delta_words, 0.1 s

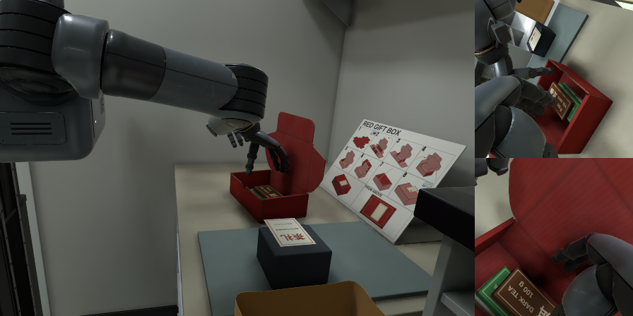R 102 298 920, 8 99 -12, 88 -1 48, 96, tips 17 -13 122, 29 106 123, 6 107 124, -18 107 121. L -1 239 1085, 40 91 9, -22 0 98, 96, tips 17 13 122, 29 -106 123, 6 -107 125, -18 -107 121. Base. Camera 1275, 1 27 96, 100 -5 0

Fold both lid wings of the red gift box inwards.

R left 2 up 19 near 29 tipaway 5 ccw 14t500500500i500500501m500500500r500500500 L right 1 up 1 near 2 tipaway 0 close 1t500500500i500500501m500500500r500500499
